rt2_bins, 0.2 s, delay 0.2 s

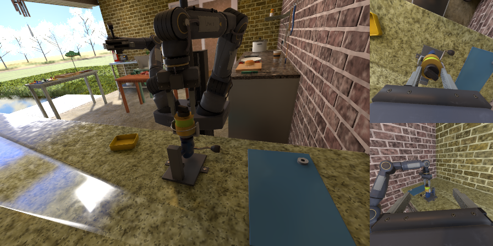R 283 -216 391, 62 78 -9, 79 -62 4, 110. L 549 206 194, 0 0 -100, -27 96 0, 49. Base. Camera 968 417 385, -80 -40 -45, -40 91 -11

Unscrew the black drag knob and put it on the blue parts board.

0 128 128 128 128 128 128 0 128 128 128 127 129 126 234 128 128 128
